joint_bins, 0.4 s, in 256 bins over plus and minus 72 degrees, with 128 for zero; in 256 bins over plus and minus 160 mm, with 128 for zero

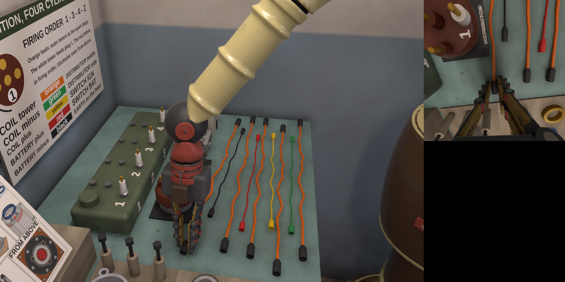R joints 30 43 27 70 12 37 -75, 650 -312 824, 10 8 -99, -60 80 0, 16. Torso joints 264. Base. Camera 969 184 1471, -51 -65 -55, -78 62 0

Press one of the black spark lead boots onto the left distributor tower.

123 129 124 127 103 138 141 19 128 128 128 128
